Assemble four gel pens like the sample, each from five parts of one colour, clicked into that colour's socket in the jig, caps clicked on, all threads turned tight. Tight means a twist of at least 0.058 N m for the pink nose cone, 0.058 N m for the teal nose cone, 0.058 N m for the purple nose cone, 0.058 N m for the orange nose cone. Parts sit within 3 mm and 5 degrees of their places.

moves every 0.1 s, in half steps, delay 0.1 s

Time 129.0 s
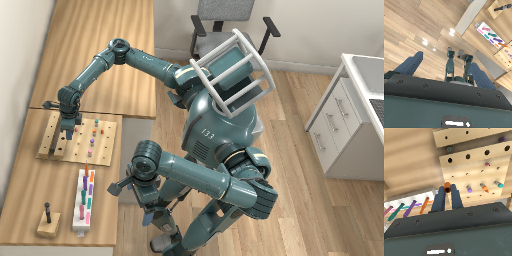C546 R447821518499600500497500600014e482760585 L514748403500600499458501591110e587710393

R565470416
R567476417498496499500e483484443
R564482420498496499500e485482442
R548496439500496500500
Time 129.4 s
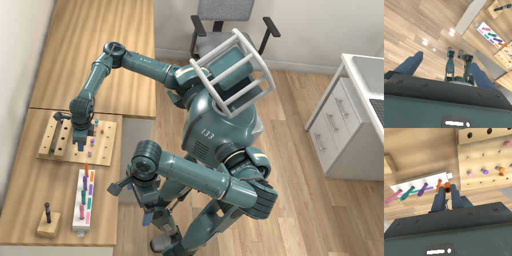C546 R461814500500600500495500600014e478757574 L514748403500600499458501591110e587710393

R532510459
R516510481
R505504495
R500500500
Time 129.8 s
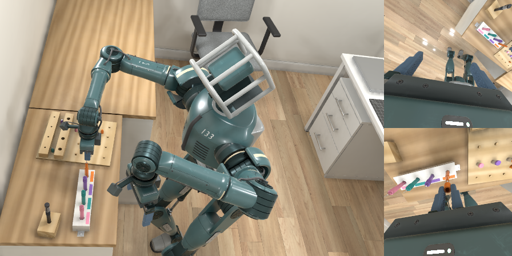C546 R467815493500600500493500600014e477756566 L514748403500600499458501591110e587710393

hold
R500504500
R500518500
R501530498
R499530498
